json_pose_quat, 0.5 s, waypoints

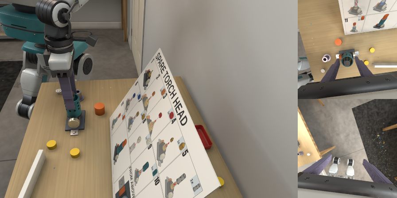R 439 -29 279, 0 0 -100, 0 -100 0, 128. L 438 458 101, 0 0 -100, 88 48 0, 62. Base. Camera 880 829 547, -75 -21 -63, -32 95 6
{"right": {"position": [0.439, -0.029, 0.279], "rotation": [0.000, -1.000, 0.000, 0.000], "gripper": 0.128}, "left": {"position": [0.438, 0.458, 0.101], "rotation": [0.002, -0.511, -0.860, 0.001], "gripper": 0.062}, "base": [0.000, 0.000, 0.000]}

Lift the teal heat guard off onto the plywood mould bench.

{"right": {"position": [0.439, -0.030, 0.279]}, "left": {"position": [0.438, 0.458, 0.087], "rotation": [0.000, -0.510, -0.860, 0.000], "gripper": 0.022}}
